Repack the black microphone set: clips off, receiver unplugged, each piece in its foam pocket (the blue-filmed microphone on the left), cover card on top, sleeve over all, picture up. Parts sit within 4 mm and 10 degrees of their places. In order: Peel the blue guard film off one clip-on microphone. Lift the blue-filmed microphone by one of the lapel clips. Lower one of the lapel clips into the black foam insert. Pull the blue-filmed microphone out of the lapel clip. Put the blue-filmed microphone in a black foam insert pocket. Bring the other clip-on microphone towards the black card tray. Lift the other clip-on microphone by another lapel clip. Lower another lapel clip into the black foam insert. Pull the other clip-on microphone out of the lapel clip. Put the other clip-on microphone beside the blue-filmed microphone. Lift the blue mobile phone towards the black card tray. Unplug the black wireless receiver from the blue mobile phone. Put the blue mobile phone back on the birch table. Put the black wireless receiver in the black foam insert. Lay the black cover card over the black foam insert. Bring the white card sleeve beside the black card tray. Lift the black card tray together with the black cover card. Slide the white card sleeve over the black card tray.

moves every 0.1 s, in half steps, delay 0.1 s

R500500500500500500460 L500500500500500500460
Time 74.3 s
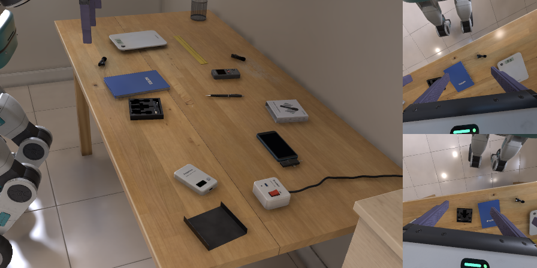C533 R423634589500600500489500599128e397579519 L418631656500600500489500599128e377575718

R482524533514514514460 L501514504501476501460
R455562582534536537460 L504536513500438503460
R440574609543552553460 L504550518501414504460
R434560615543560562460e515574490 L502552521503408503460e494502509
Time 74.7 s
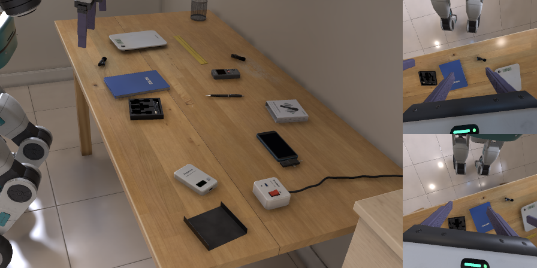C533 R415645604479595522515481597088e401589519 L418638659498600500451499587078e376576720

R437540606540562568460e508572486 L500550520503408503460e494502509
R445526598534564570461 L499550518504408504475e496504507
R461514588527564575500 L497552520504408504500e497504506
R475504577522562578500 L494552520506408503500
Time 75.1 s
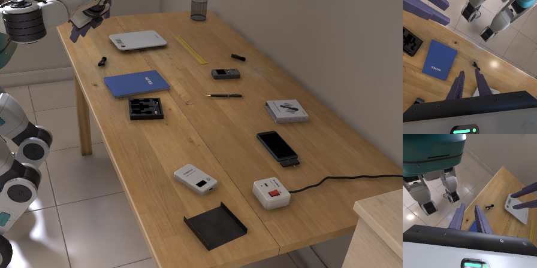C533 R403652625455566560568482571030e402605517 L418650663494600501406494534032e375577721

R491498564519560580500 L493550518509408503500
R502498552515558582500 L490552518509408503500
R516502541512556582500 L489552517509410503500e499504504
R527506530510554583500 L486552520509410503500e499500501
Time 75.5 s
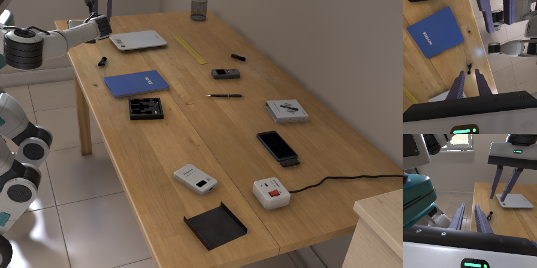C533 R403652637457530585589528535030e399620513 L416661667491600502407492464032e375579722

R537514520508552586500 L485550518511408503500
R544524510506550588500 L483550517511408503500
R548536497506548588500e460558478 L480552517511408503500
R551548486506548588500e455556478 L479552519513410501500e501520510
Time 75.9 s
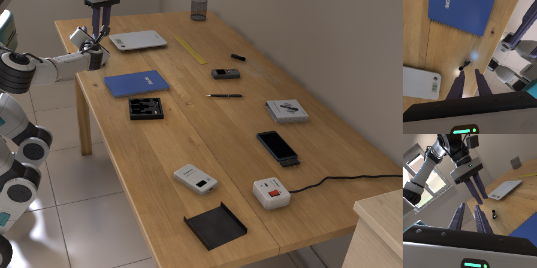C533 R412657640482505598559581507030e392634508 L412673671486599503453496412032e375580723

R551562477506546588500e449558478 L485536513510434501500e501522510
R549574467506546588500e445558479 L493514504504470501500e503510506
R537560471505534564500 L500502500
R515526487502514527500
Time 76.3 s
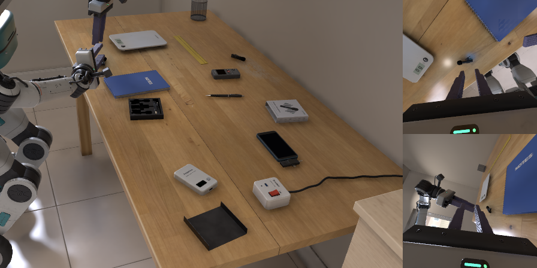C533 R422671634513500599502600500030e381645504 L410678673485599503482500402032e376583724

R504504499500504506500
hold
hold
L490514504500498500500
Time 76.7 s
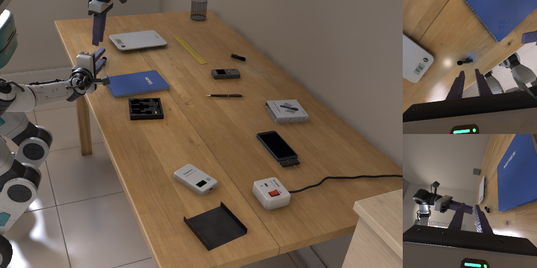C533 R423671634515500599499600500030e381645504 L410678673485599503481500402032e376583724

L475536509500496500500
R499500501 L475550509500496500500e497536520
L489554506e504546516
L499542501500498500500
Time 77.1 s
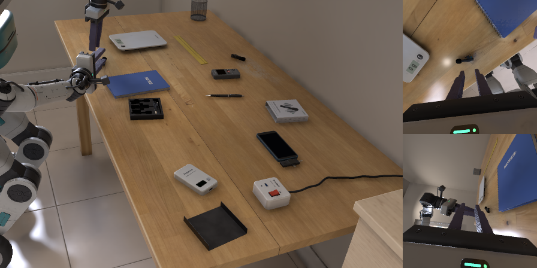C533 R422671634515500599500600500030e381645504 L406686674484599502484500401032e375587727

L500518500
hold
hold
L507502499
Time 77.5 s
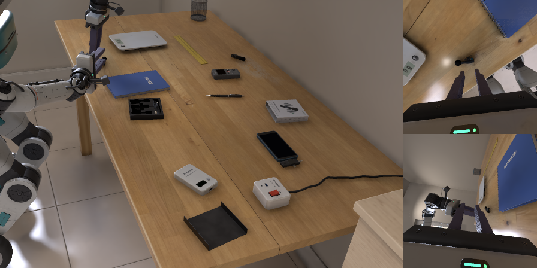C533 R422671634515500599500600500030e381645504 L406690674485599502484500401032e376591727

L545512491500502500500
L578524484
L556530488
L516528496
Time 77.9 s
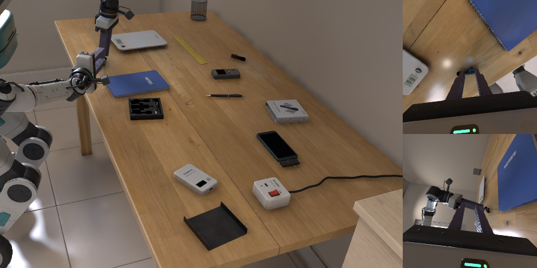C533 R423671634515500599500600500030e381645504 L417694672484599503483500401032e383595721

L497524500
L497518500
L499514501
L499508501
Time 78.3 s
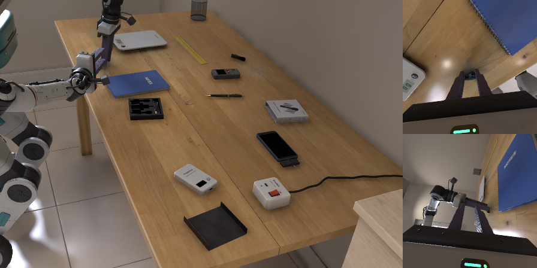C533 R422671634515500599500600500030e381645504 L417698672484599503483500401032e383597721

L499504501
hold
L500500500500500500468
hold
hold
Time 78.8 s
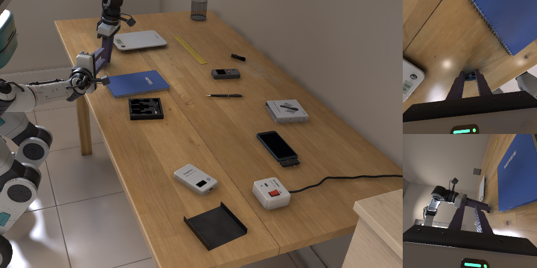C533 R422671634515500599500600500030e381645504 L417699672485599503483500401032e383597721

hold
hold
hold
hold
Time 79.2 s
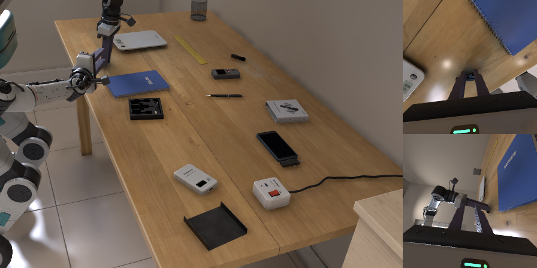C533 R422671634515500599500600500030e381645504 L417699672485599503483500401025e383597721

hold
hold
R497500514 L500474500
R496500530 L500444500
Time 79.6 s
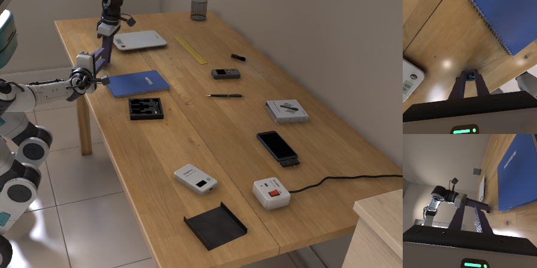C533 R422671634515500599500600500030e381645504 L417699672485599503483500401025e383597721

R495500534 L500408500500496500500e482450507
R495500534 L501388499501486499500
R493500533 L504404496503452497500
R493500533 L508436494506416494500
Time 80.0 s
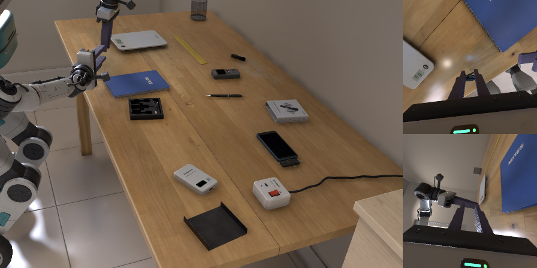C533 R421671642515500599500600500030e383650510 L417678672486599502493501400020e378585723

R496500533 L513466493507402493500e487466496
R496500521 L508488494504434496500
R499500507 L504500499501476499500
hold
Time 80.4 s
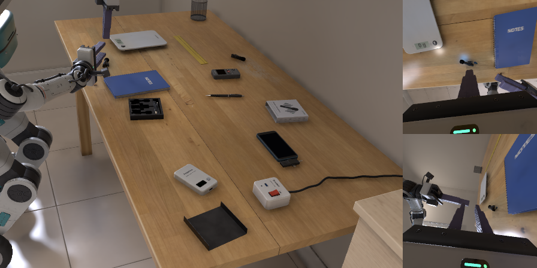C533 R420671647515500599500600500030e384652513 L419671671490600498547503412000e376580723

hold
R500500500 L483532500497528503531
L465564502494558506500
L459578502493566507500
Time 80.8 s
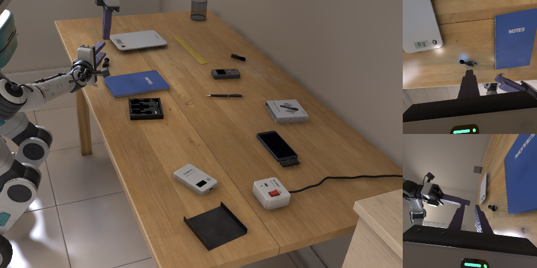C533 R420671647515500599500600500030e384652513 L416676671489599499534503406000e377585724

L462570502494562506500
L477542500496538504500
L493514501499512501500
hold
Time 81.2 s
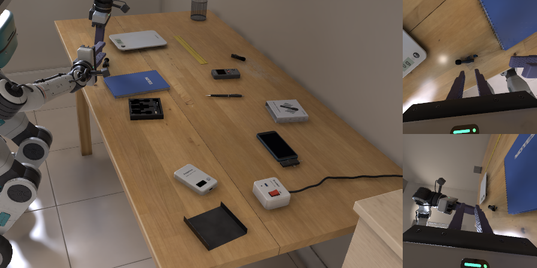C533 R420671647515500599500600500030e384652513 L410688671484599500498500400031e378590725

hold
hold
L500498500500502500500
hold
hold
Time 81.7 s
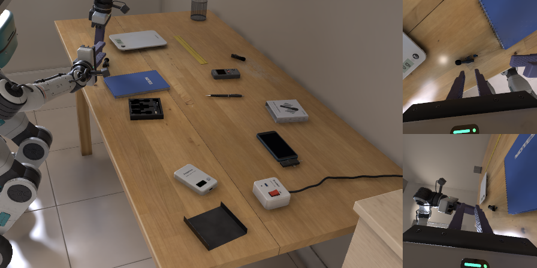C533 R420671647515500599500600500030e384652513 L410688671485599500497500400031e378590725

hold
hold
L545518497
L583536495
L561540495
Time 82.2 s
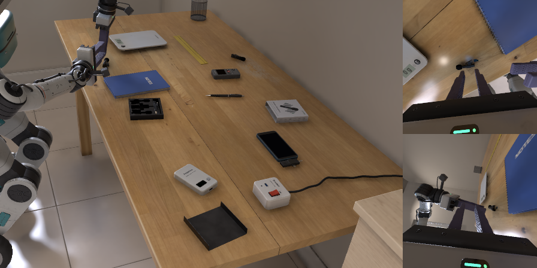C533 R420671647515500599500600500030e384652513 L417691671485599500497500400031e380592723

L518532498500500500500e514510483
L499524501e504506496
L497518500e503506497
L497514500e501504499
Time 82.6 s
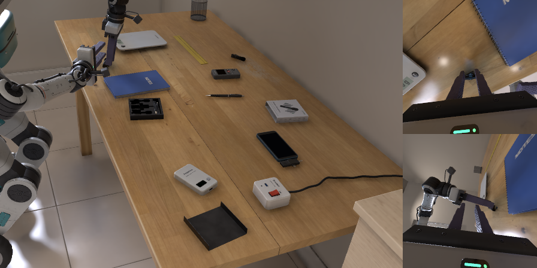C533 R420671647515500599500600500030e384652513 L421698671484599500497500400031e385596718

L499508499500500500469e501502499
Le499506504
hold
hold
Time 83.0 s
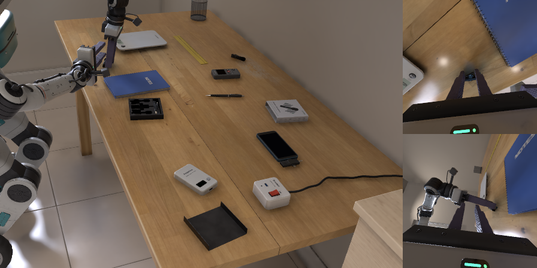C533 R420671647515500599500600500030e384652513 L421699671484599500497500400030e385597718

hold
hold
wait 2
R513496507 L500476500
R527490515 L500448500
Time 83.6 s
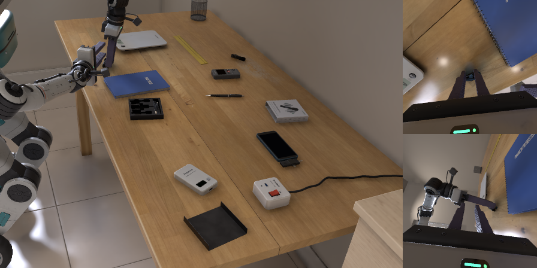C533 R421671648515500599500600500030e385652513 L421697671484599500497500400025e385596718

R531488517 L500416500500498500500
R533490515 L506392500501490499500
R531490517 L521396501503460497500e482444499
R531490517 L538418501504428496500
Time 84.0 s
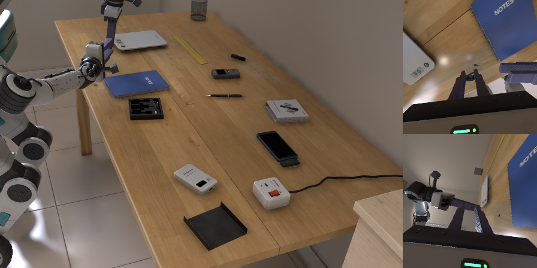C533 R428669652515500599500600500030e390649518 L423676671486599499511501401025e380586720

R531490517 L550446501506410494500
R533490515 L555468501508404491500
R531490517 L557480502508402491500
R531488517 L555482504508402491500
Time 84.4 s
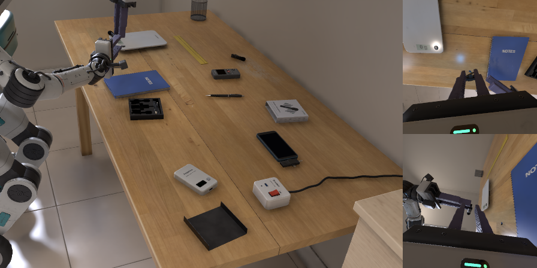C533 R435666655515500599500600500030e395647523 L435667671493600497574503433025e381580716

R531488517 L555482507508402491500
R530490515 L551484505507410490500e511492477
R518494510 L531492503504444493500e508502489
L510498501
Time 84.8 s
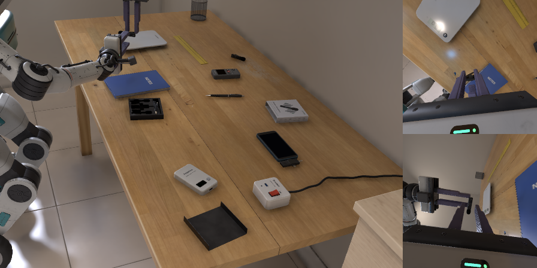C533 R441664659515500599500600500030e398645527 L445664672500600500599500488025e383579712

L500500500500498500500
hold
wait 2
B500500499
B500500496
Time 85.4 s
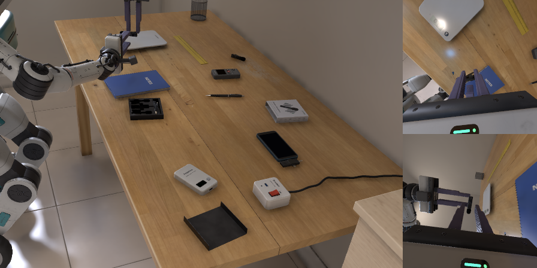C533 R441664659515500599500600500030e398645527 L445664672500600500599500489025e383579712

B500500493
B500500491
B500500489
B500500487
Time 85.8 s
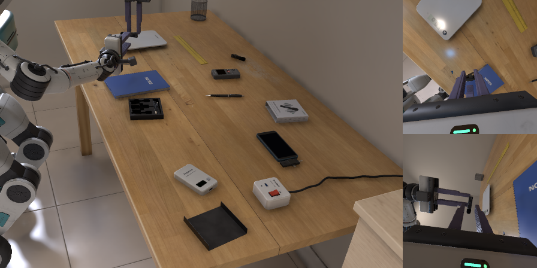C533 R442664656517500599500600500030e396645525 L446664669500600500599500487025e386579710

B500500486
B500500485
B500500484
B500500484
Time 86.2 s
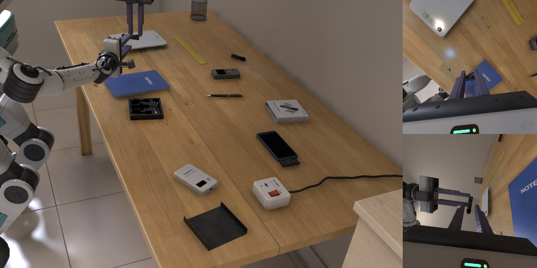C533 R444664651521500598500600500030e393645522 L448664664500600500599500483025e389579707

B500500484
B500500484
B500500485
B500500487
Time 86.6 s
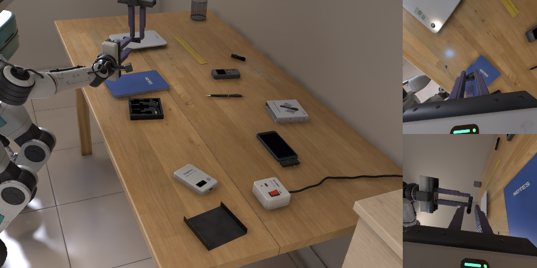C533 R445664644526500596500600500030e387645518 L451664657500600500597500478025e395579703

B500500490
B500500492
B500500494
B500500496
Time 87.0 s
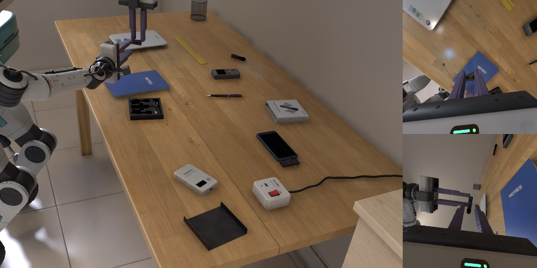C533 R446664640529500596500600500030e384645516 L452664653500600500597500475025e397579700

hold
B500500498
B500500496
B500500493
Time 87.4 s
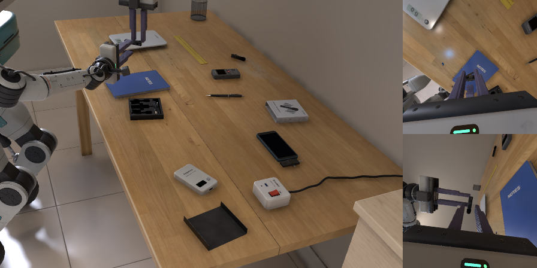C533 R447664639530500595500600500030e383645515 L452664652500600500597500474025e398579700

B500500490
B500500488
B500500487
B500500486
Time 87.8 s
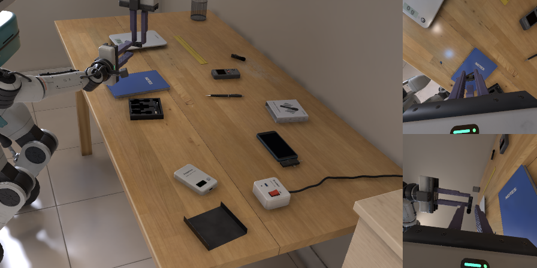C533 R447664634533500594500600500030e380645513 L454664647500600500596500471025e401579697

B500500485
B500500484
B500500483
B500500484
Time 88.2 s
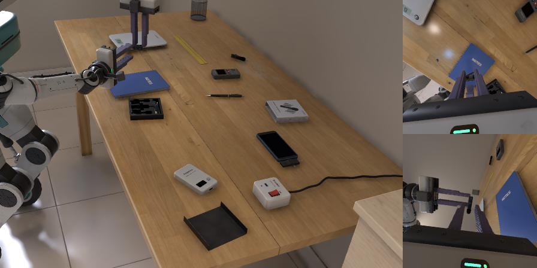C533 R448664628538500593500600500030e375645510 L455664641500600500594500466025e405579693

B500500485
B500500486
B500500488
B500500490
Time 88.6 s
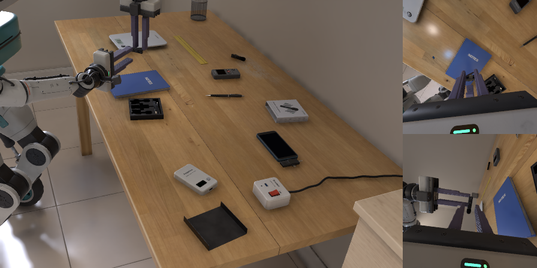C533 R449664622542500591500600500030e370645507 L456664634500600500592500462025e408579689

B500500492
B500500494
hold
B500500498
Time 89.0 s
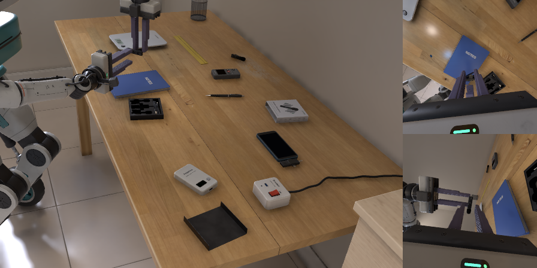C533 R449664619544500590500600500030e369645507 L456664631500600500592500460025e409579687

B500500496
B500500493
B500500489
B500500487
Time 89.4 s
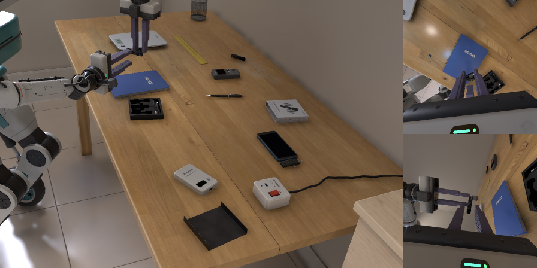C533 R449664617545500589500600500030e366645505 L457664629500600500591500459025e411579685

B500500485
B500500485
B500500486
B500500488
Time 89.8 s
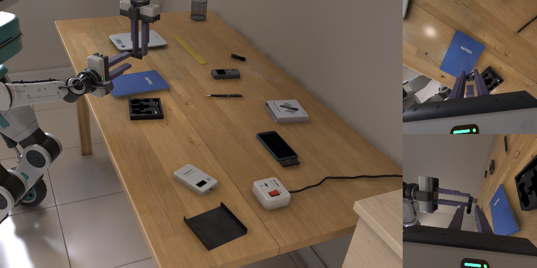C533 R449664611549500587500600500030e361645503 L457664622500600500589500454025e414579681

B500500491
B500500495
hold
hold
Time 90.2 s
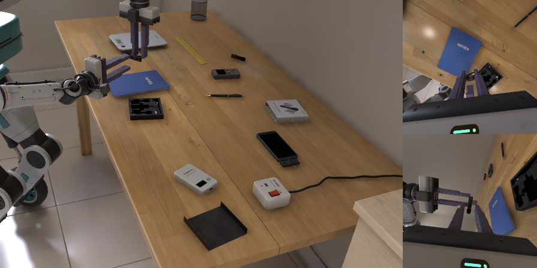C533 R449664608551500586500600500030e359645502 L457664619500600500588500452025e415579679

R511500520500498500500
R523500537500496500500
R523500537
R516502527
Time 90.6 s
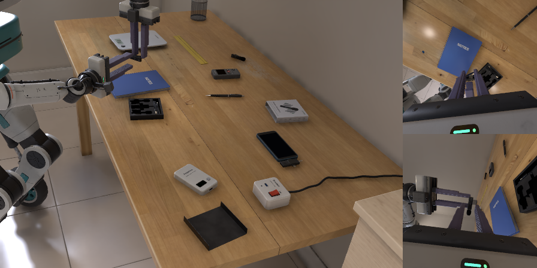C533 R452664613550500587500600500030e364645508 L457664619500600500588500452025e415579679

R511500517
R507500510
R503500506
hold
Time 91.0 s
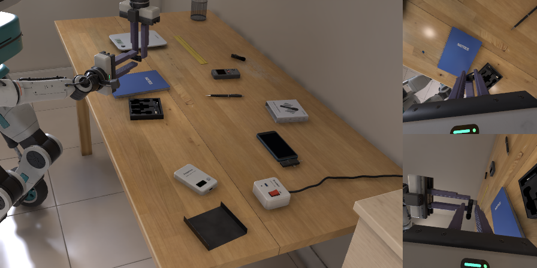C533 R454664617550500587500600500030e366645510 L457664619500600500588500452025e415579679

hold
R500500500500500500470
hold
hold
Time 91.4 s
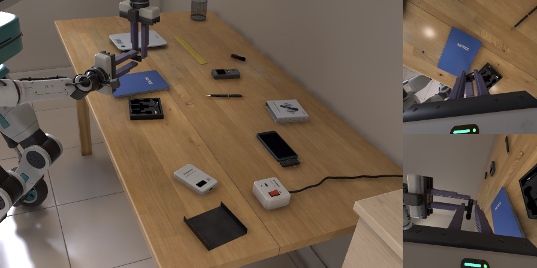C533 R454664617550500587500600500022e366645510 L457664619500600500588500452025e415579679

hold
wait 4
R500498500 L500502500
R500494500 L500504500
R500492500 L500506500
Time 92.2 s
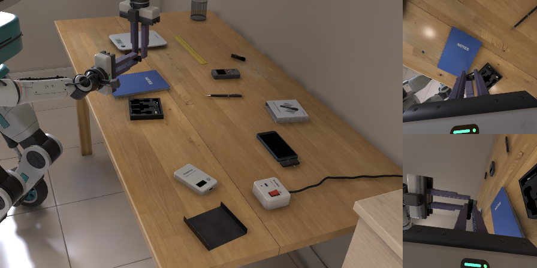C533 R454664617550500587500600500014e366645510 L457664619500600500588500452025e415579679

R500492500 L500508500
R500496497 L500506500
R500494497 L500506503
R497496494 L503504506
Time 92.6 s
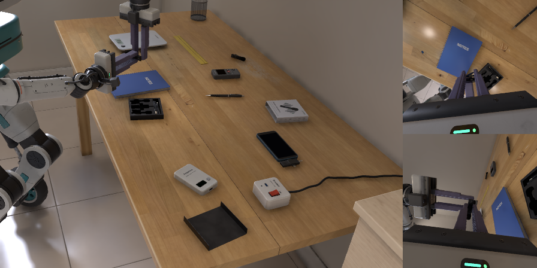C533 R454662616550500587500600500014e366644509 L458666619500600500588500452025e415579679

R494498492 L507502510
R490500485 L510500515
R487500479 L511500523
R491500486
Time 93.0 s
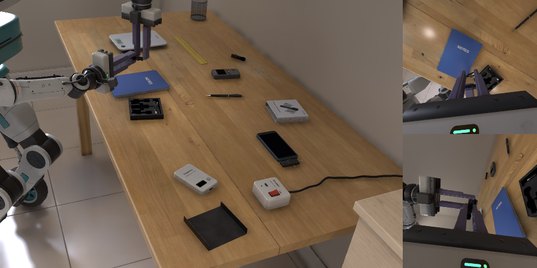C533 R452662613550500587500600500014e364644506 L459666623500600500588500452025e415580681

L503500506
R500500500
hold
R499500493 L500500497500506500500
R494504452 L498508482500542500500
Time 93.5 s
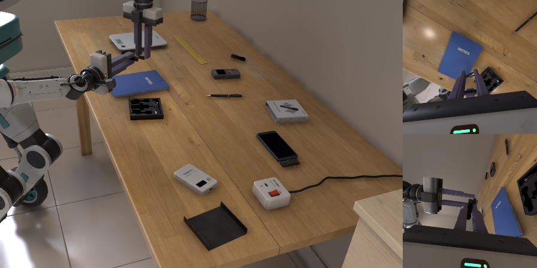C533 R452662612550500587500600500014e363644506 L460666623500600500588500452025e415580681

R491506407 L497516466500580500500
R488508384500502500500 L495520459501594499500
R487508386 L495520459499596499500
R487506388e460472458 L494520460499598499500
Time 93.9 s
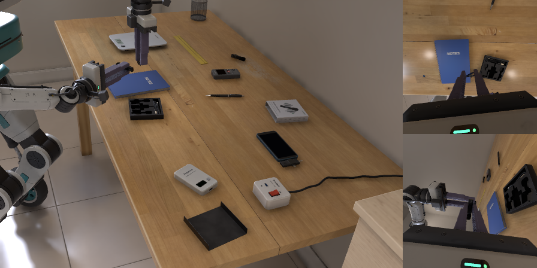C533 R449664589551500586500600500014e354639494 L459670615500600500538500407025e418586676

R488506395e467472465 L494520460500598500500
R493504436e480484480 L495518459500596500500
R498502479 L495518459499596499500
L497520460499598499500
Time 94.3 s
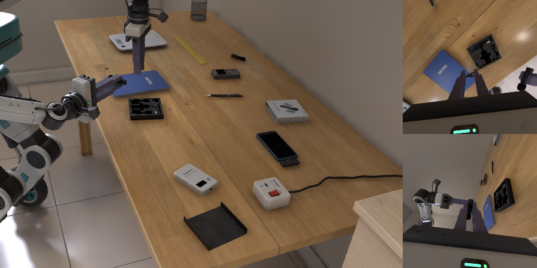C533 R447665574551500586500600500014e349635490 L458674606500600500465500406025e420591669

L495520459500598500500e504522465
L495520459500596500500e503518463
L496522462499596499500e503520466
L496530465499592499500
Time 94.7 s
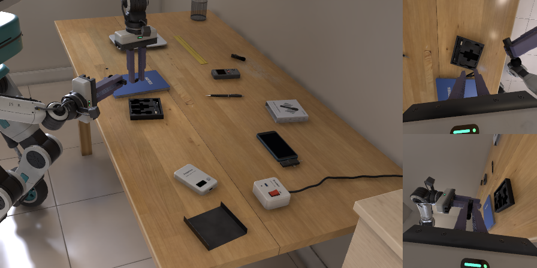C533 R447664574551500586500600500014e349635490 L457678598500600500415500447025e421595663

L496540468500580500500
L498552479500550500500
L499556490500520500500
L500536497499506499500
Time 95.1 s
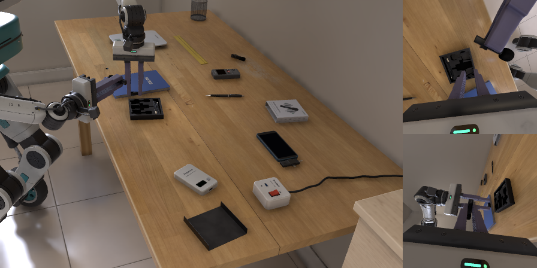C533 R447665574551500586500600500014e349635490 L456688592500600500400500494025e421602656

hold
hold
hold
L501508507503500491500
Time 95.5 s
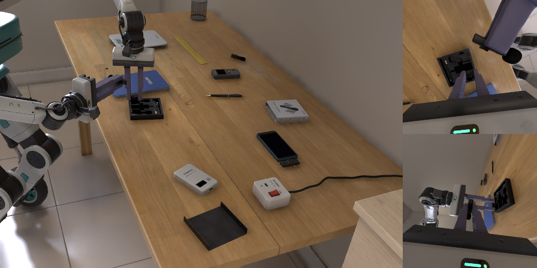C533 R447664575551500586500600500014e349635490 L456691592501600500400501495025e421604656

L503516511504500484500
L501516507503500483500
L500514500501500490500
L499508499501500496500
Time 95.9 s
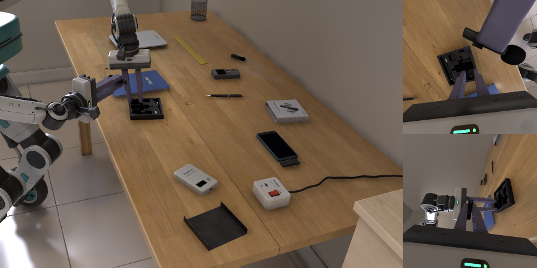C533 R447664575551500586500600500014e349635490 L457694594511599502401511495025e421603658

L497504500500500500500
L497506500499500513500
L500508500496500524500
L501506499496500518500
